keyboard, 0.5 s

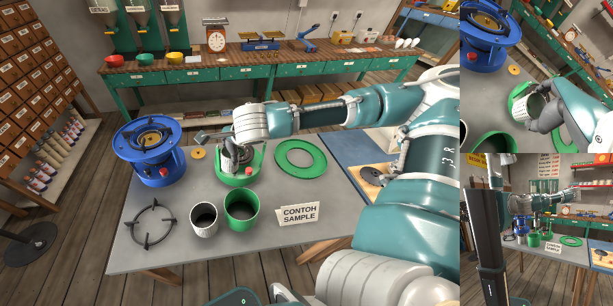R 2 420 373, 1 100 0, -26 0 97, 54, tips 15 11 124, 24 81 125, 6 80 126, -10 43 56, -22 42 51. Base. Head -23 48. Camera 643, 0 74 67, 100 0 0

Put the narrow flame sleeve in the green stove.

> d32 f26 w88 q9 x15
